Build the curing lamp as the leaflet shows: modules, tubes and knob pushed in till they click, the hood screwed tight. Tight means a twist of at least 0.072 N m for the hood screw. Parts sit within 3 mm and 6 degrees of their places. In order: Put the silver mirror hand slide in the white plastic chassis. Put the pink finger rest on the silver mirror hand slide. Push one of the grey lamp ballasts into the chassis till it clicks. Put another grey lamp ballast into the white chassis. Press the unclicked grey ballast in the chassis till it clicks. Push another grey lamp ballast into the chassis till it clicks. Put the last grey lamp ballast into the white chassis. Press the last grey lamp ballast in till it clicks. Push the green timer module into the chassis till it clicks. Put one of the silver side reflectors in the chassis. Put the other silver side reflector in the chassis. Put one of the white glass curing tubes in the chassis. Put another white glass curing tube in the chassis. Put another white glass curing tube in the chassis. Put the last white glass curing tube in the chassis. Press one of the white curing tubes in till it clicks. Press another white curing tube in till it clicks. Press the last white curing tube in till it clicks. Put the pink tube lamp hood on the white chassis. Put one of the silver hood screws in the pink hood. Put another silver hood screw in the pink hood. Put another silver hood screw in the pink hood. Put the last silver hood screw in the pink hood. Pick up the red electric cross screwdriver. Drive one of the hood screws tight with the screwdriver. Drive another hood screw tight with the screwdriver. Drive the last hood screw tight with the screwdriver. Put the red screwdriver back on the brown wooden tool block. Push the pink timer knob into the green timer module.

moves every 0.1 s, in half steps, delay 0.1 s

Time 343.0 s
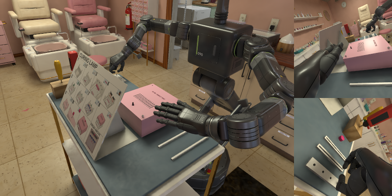C532 R453634542478595521421495439006t518531606i518562607m506543574r490540566l479540559e507572622 L533608379481585549580542457030t555396574i527356597m504346602r482355598l460378585e616585392

R498530520
R500524504
hold
hold
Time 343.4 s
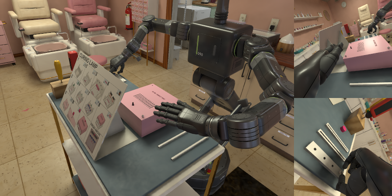C532 R452640546477595521421495439006t518531606i518562607m506543574r490540566l479540559e508572623 L533608378481585549580542457030t555396574i527356597m504346602r482355598l460378585e616585392

hold
hold
R502498500
hold
R504498498
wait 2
